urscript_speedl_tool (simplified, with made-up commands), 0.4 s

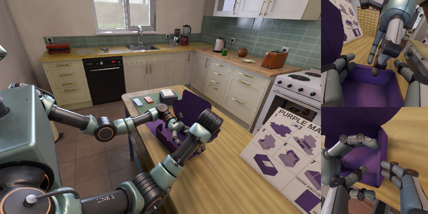R 159 528 530, -8 90 42, 58 39 -71, 31, tips 0 -25 145, 12 23 145, -12 23 146. L 156 521 540, 57 21 -79, -79 -13 -60, 89, tips 0 54 146, 12 -52 147, -12 -52 147. Base. Camera 1473, 1 52 85, 100 -3 0

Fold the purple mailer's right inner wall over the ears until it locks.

right: speedl(in_tool([0.011, -0.066, 0.004, -0.05, 0.03, -0.02]), a=5)
right: rq_move(170)
right: set_thumb([0.000, 0.000, 0.000])
right: set_index([0.000, 0.002, 0.000])
right: set_middle([0.000, -0.002, 0.002])
left: speedl(in_tool([0.002, 0.001, -0.001, 0.00, 0.00, 0.00]), a=5)
left: rq_move(62)
left: set_thumb([0.000, 0.000, 0.000])
left: set_index([0.000, 0.000, 0.000])
left: set_middle([0.000, 0.000, 0.000])
set_base([0.000, 0.000, 0.000])
